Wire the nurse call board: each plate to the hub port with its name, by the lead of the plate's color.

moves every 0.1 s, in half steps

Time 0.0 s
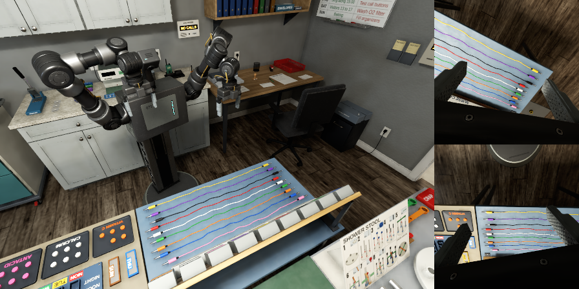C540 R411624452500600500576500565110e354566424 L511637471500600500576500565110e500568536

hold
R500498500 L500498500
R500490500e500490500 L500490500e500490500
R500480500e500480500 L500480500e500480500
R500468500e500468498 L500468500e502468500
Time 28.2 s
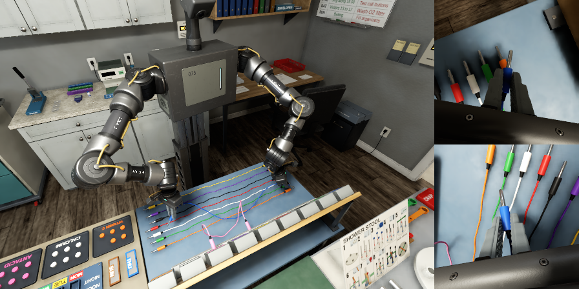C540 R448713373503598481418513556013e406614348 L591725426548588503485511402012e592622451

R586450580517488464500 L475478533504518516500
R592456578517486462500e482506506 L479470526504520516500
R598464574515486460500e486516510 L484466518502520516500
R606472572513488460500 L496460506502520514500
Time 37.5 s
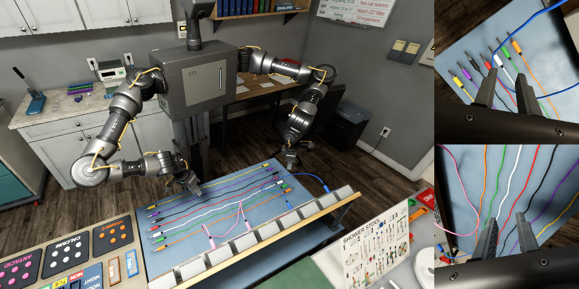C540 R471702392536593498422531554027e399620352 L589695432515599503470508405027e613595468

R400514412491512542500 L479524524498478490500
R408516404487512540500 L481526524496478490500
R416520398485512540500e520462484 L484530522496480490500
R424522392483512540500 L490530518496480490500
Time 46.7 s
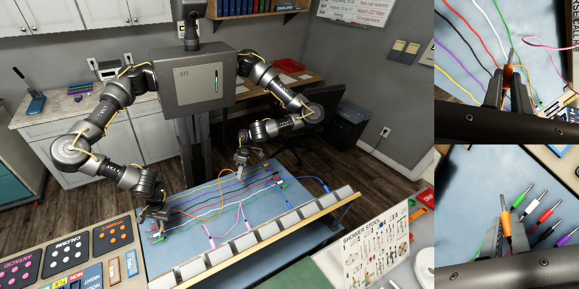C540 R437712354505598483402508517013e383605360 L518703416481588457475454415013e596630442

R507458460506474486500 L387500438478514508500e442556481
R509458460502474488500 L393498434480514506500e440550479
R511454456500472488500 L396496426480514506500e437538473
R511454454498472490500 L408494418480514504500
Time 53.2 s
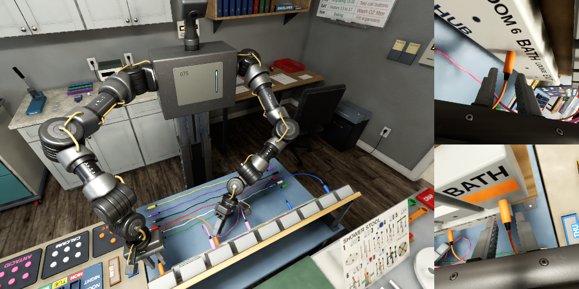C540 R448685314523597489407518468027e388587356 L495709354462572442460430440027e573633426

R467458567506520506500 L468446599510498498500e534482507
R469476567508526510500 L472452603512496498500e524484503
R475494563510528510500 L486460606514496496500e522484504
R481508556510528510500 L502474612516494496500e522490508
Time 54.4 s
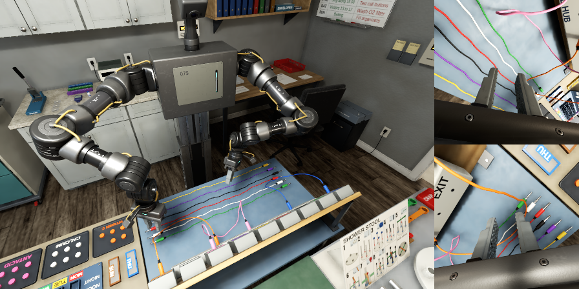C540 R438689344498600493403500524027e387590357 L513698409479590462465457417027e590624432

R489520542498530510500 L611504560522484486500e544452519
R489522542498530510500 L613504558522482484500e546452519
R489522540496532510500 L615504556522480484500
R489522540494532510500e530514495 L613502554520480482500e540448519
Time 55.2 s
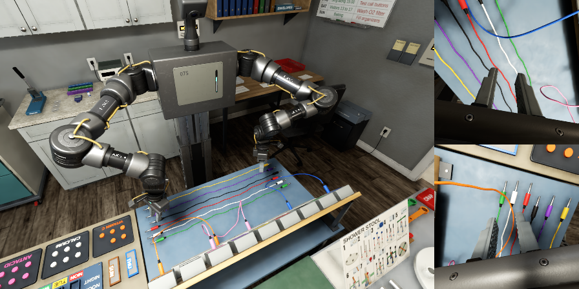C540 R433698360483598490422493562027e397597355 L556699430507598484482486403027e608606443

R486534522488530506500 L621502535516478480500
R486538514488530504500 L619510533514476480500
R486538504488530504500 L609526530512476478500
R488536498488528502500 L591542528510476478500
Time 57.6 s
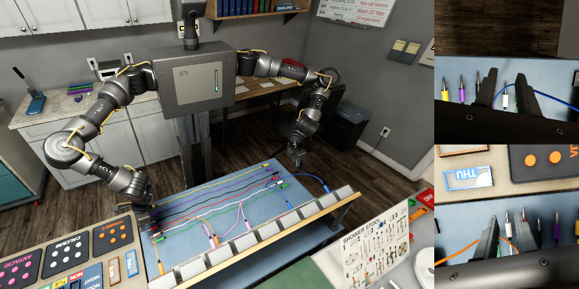C540 R415718355481597487446501584024e384608360 L610713453521598505529499404027e625603484

R513578468494500500500e530548503 L544584487496492500500
R523574469492500500500e546548501 L525594463496496494500
R527566471492500502500 L509586454496498492500
R530552481492500504500 L487566454498500490500
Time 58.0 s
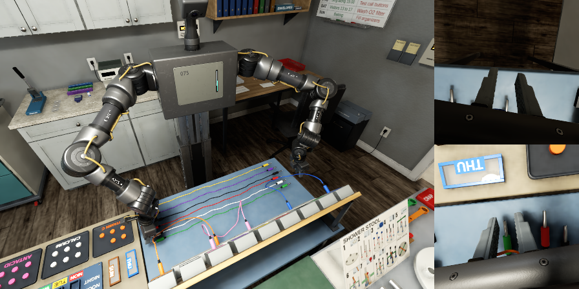C540 R419730350480597483446504584024e391615360 L614729446525597504531496405027e622611477

R536534495492498506500 L467542457498502490500
R540518509490494510500 L453522463500502492500
R542510515490492512500 L447510471500502494500
R542508519490490516500 L445504471502504492500e469522443
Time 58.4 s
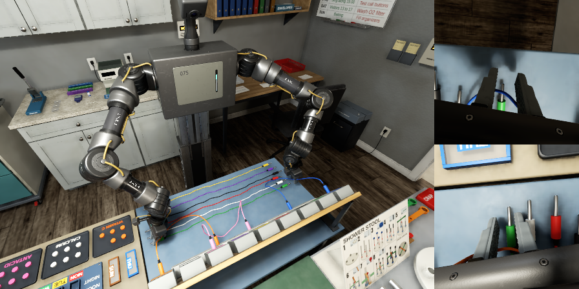C540 R427734351475594476442505582024e403621361 L605733439530595504530494405027e616619466

R538508517490488518500 L445504473504506490500e463524437
R528508513488486522500 L445506473506508488500e454528431
R516508508487488524500 L449506477508510484500e446532431
R506508504485494526500 L462508483509514476500e434540427
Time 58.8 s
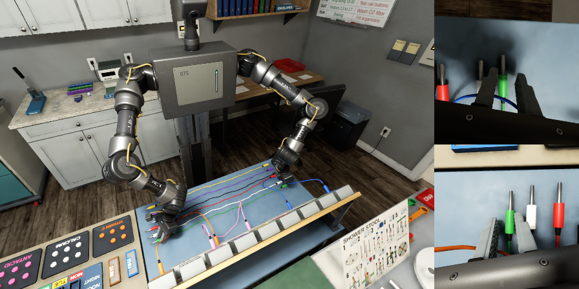C540 R432735354464587467435502576024e418627363 L595734434539592505523496403027e607624453

R500508500485502526500 L474510489511516470500e422546430
R498510502488512522500 L486512494511516466500e417552436
R500508502490522516500 L496512496509516466500
R498506502492522510500 L500510500507516472500
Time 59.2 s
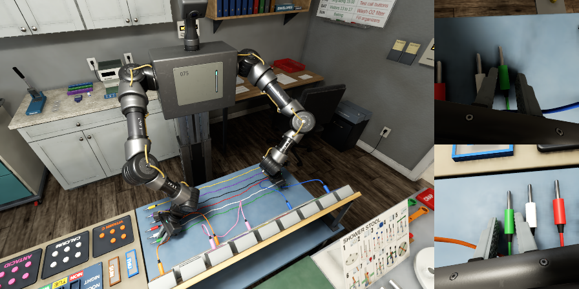C540 R432737354449578464443500582024e431634369 L593737433558581506512499401027e593633441

R500504502494518506500 L498508500504512480500
L498504500502506488500
R500500502 L500502500
hold
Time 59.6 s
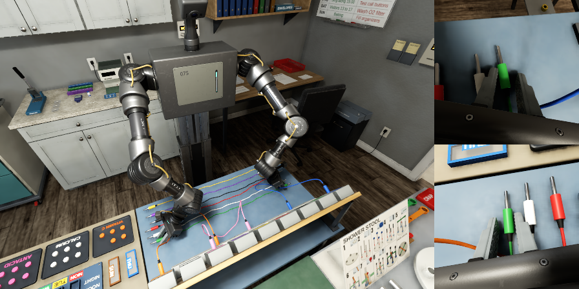C540 R432738354446577466447501585024e434637371 L592737433564577504508499400027e586638439

hold
hold
R500500500500500502476 L500500500500500500473
hold
hold
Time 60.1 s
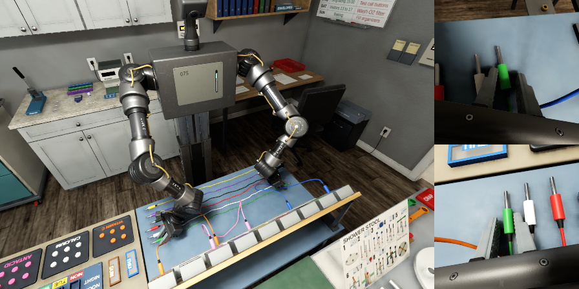C540 R432738354445576466447500585015e435637371 L592737433564577504508499400020e586638439

hold
hold
hold
R500492502502498496500 L498494502500502502500
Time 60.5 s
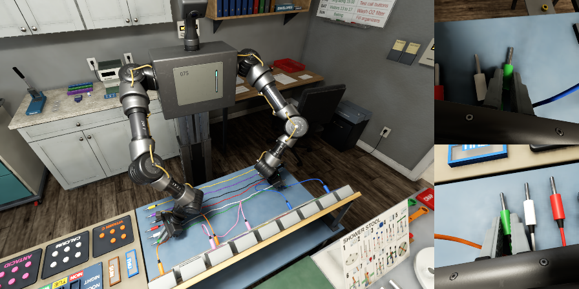C540 R432738354445576466447500585013e434637371 L592737433564577504508499400012e586638439

R502474508506494492500 L494480502500504504500
R504456512512488486500e457444459 L492470504502508510500e526466495
R508444520516484478500e445426449 L492470504502512518500e542454503
R515440530519480474500 L492472504502516522500
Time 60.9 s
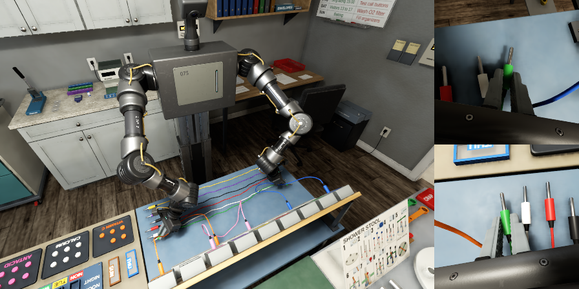C540 R433730356455583467441500581013e427628365 L591733434559581502503501400012e591632439

R523438542519480472500 L488470504501516524500
R533438547519478472500 L484468502501516526500
R541442551517480470500 L480468502499516526500
R547446557517480470500 L478466502499518526500
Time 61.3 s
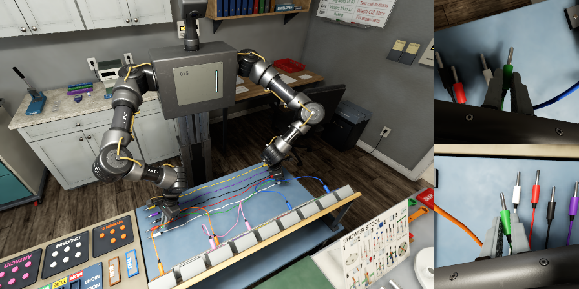C540 R438719365476593473430503572013e414616358 L588727434545589497491501400012e602623444

R551448561515480468500 L476464503499518526500e555458553
R557452561513480468500 L478462504499518526500
R563454565513480468500 L480460504497518524500
R575460566511478466500 L480456506497518524500
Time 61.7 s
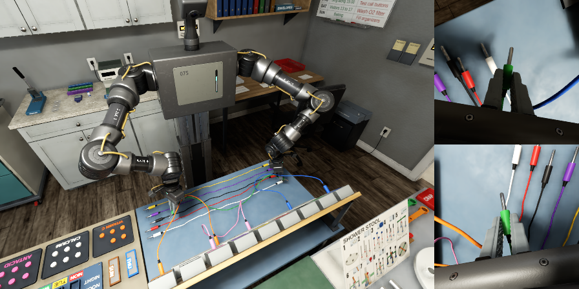C540 R449709377500598481423512563012e407612357 L584720435528595491479496402012e612615455

R585466566507478466500 L482452506495518524500
R593476564505480466500 L482450506495520524500
R601482562503480466500 L484448506492520522500
R609490560499478466500 L486444504490520520500
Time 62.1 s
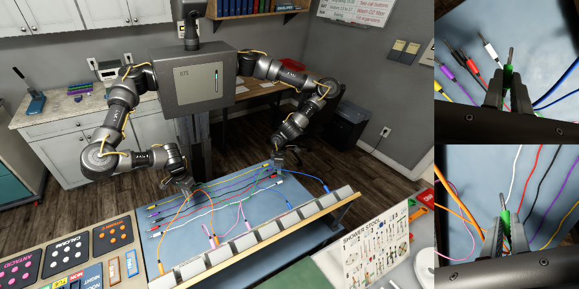C540 R467703390525596487419528552012e407616358 L580710436512598484468489406012e621606469

R611496558495478468500 L488438498490522518500
R613498554493478470500 L492436488488524516500
R613498550491480472500e537556525 L497438472488524514500
R617498543491480474500 L507444458486524512500
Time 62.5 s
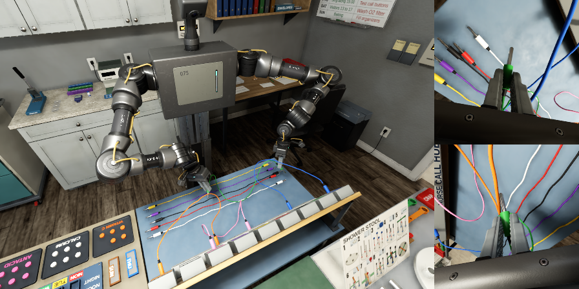C540 R489703401545589488420546539012e413627363 L579698434498597476456478413012e625599482

R619496533489480476500 L515452442486524510500
R618494517488480478500 L521460434484524506500e502476512
R622492499488480480500 L524464423484526502500
R618494479488482482500e556504509 L528470421484526500500
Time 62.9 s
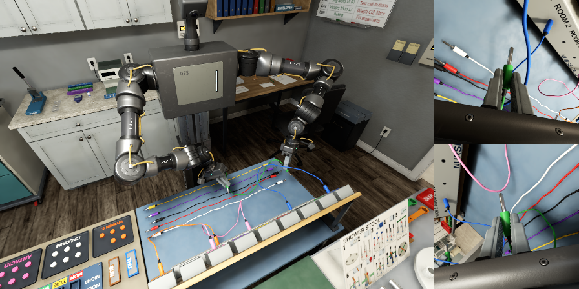C540 R512701405559580489423559524013e423634367 L582689422488594468443467425012e626594486

R613496462488482484500 L530476417486524498500
R603504444488482486500 L530478417488522496500
R590516428490484488500 L530480417488520496500
R576530414490486488500 L530486417490518496500
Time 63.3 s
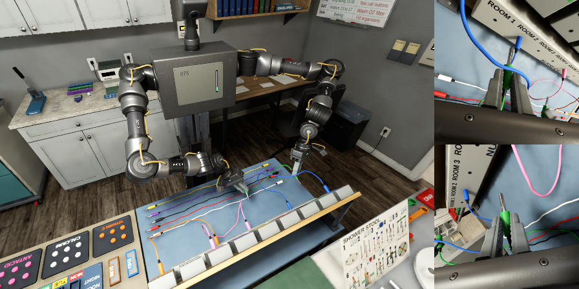C540 R533702396567574491427568510013e433633368 L588685406484591462431462438012e626593481

R560540407492488490500e528498507 L532496419492512496500e489496448
R546542411494492494500 L528506427496508496500
R532536427496496496500 L525512445
R519526454 L515512466
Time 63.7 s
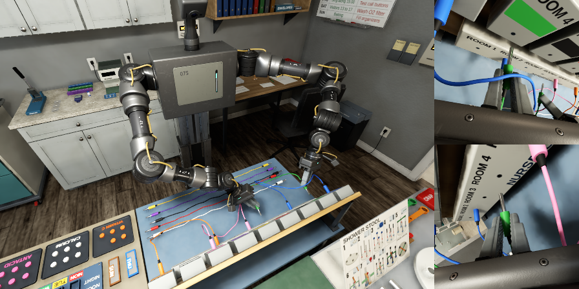C540 R543709379571570492430572503013e438633370 L594685391483590460427461444012e624593471

R508512478 L508506486
hold
hold
hold
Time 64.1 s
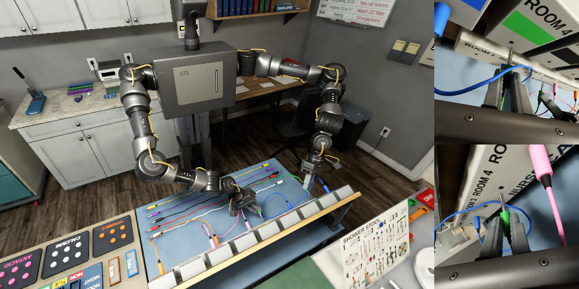C540 R544711377571570492430572503013e439633371 L595686390484590460427461444012e623593469

hold
hold
hold
hold
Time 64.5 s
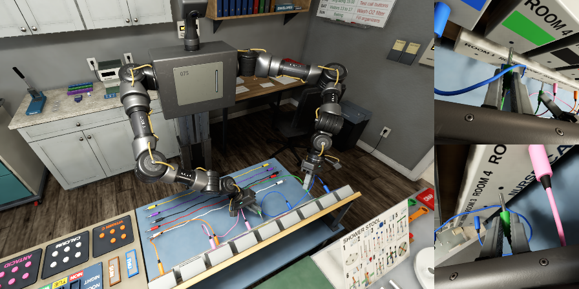C540 R544711377571570492430572503013e439633371 L595686389484590460427462444012e623593469

hold
hold
R500502498502498502500 L502502500
R504506494506496502500 L504504496502502502500
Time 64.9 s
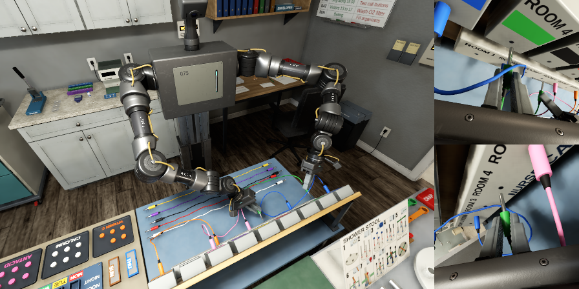C540 R544711376571570493430571503013e440633371 L595686390484590460427462444012e623593469

R508508488508496502500 L506508492
R508510482 L510510484
R509510476 L510512478
R511512474 L511512474
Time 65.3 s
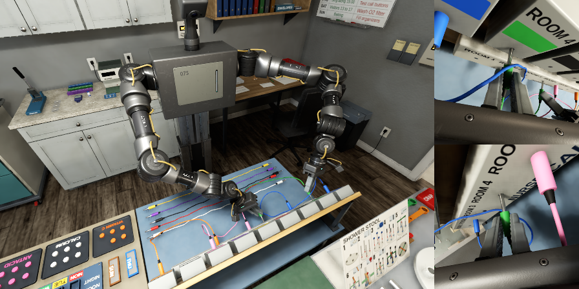C540 R546713374571571497429571504013e442633371 L597688387482590461427461444012e622594467

R513514470 L513514474
R513514472500500500500 L513514472
R513514470 L515514470
R515516466 L517516468
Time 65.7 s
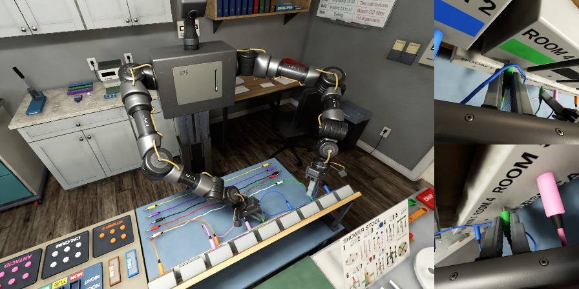C540 R548715370571571498429571504013e445634373 L599690383482590461427461444012e620596462

R515518466 L517518466
R513514472 L515514472
R513514472 L513514472
R513514470500502502500 L515514472
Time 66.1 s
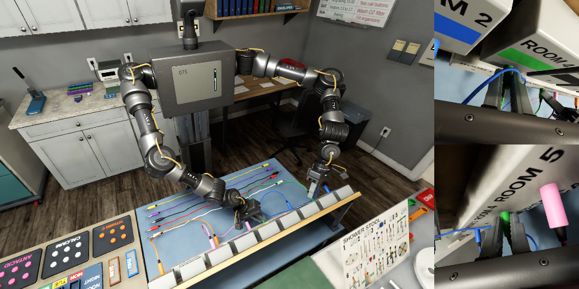C540 R549715368571570499430571503013e448634375 L599691382482591462426462444012e619597460

R509512476 L512512478498498500500
R504506488 L508506490
R500502496 L502502498500498500500
R498500500500502500500 L500500502
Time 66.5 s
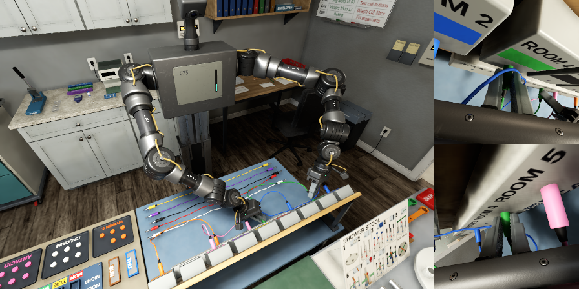C540 R549715368571571499429571504013e445634373 L599691382481591462427461444012e620596461

R496498500 L498498502500500500500
L498498502
hold
hold
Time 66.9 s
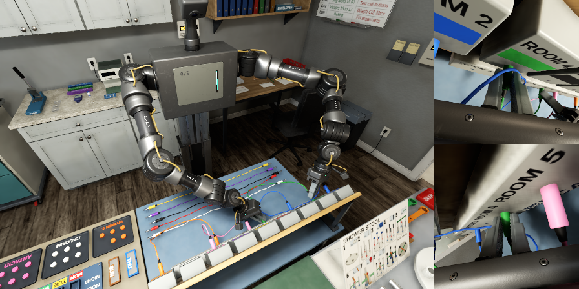C540 R549715368571570499430571504013e445634373 L599691382481591462427461444012e620596462

R494498500500500502515 L498498502500500500515
hold
hold
hold
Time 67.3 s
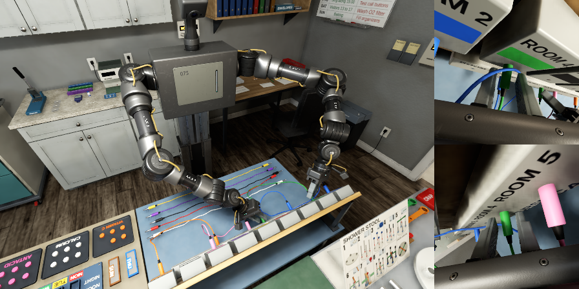C540 R548715368570571499429570504028e445633373 L599691382481591462427461444027e620596462

R494492508 L498494508
R480480522 L496482520
R465462543500502502500 L491466536502498500500
R449450567502504504500 L483454552504496500500
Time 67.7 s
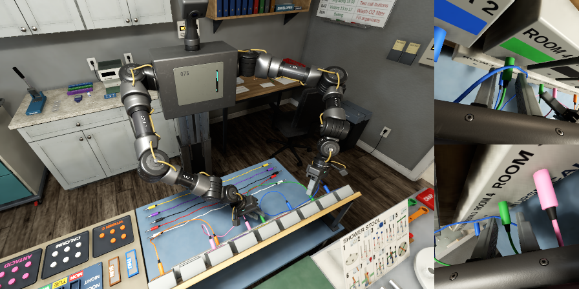C540 R545712372570572499429570504028e440632370 L599688386481591463427461443027e622594466

R442444583506508508500 L477454563508490500500
R438446589508512512500e463476477 L475464567514484500500
R432454583510514516500 L477478561518480502500
R422468576510514520500 L481496554520478500500
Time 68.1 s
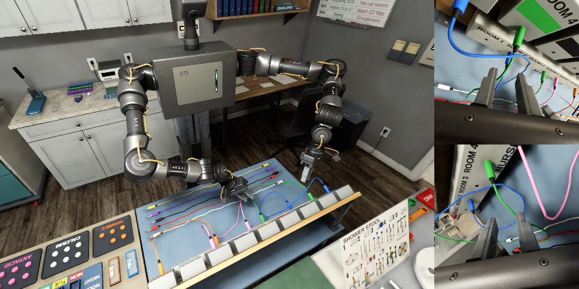C540 R532701389565576497425564512028e432628366 L594680398484593468433466434027e624589473

R405480566512516522500 L483510552522478500500
R395490556513516524500 L481516550520478498500
R383496541513518526500e478478484 L483518550520478496500e496496486
R378500523513520528500e478468482 L485522548518476496500e496498482
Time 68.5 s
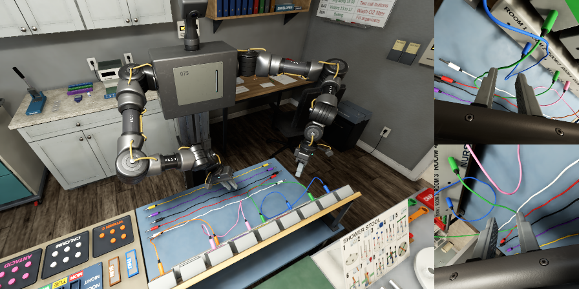C540 R510698400550586497417549527028e425623362 L590683409491598480445478419027e624589471

R376502501511522530500e474464481 L487524546518476494500
R378504483511522530500e464460479 L487524542518476494500
R377506467509522532500e459456477 L487524544516478492500
R379504455509522532500e456454481 L487524542514476490500
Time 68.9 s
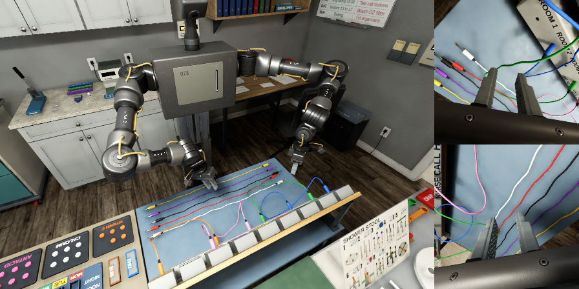C540 R486698396533594497415531542028e417616358 L588688418498599490458490410027e622590467

R381504449507522532500e454452483 L485524544514476488500
R383502447505524532500e452456485 L485524544514476488500
R385502442501524532500 L487524546512476488500
R387502440499524532500 L487524546510476486500
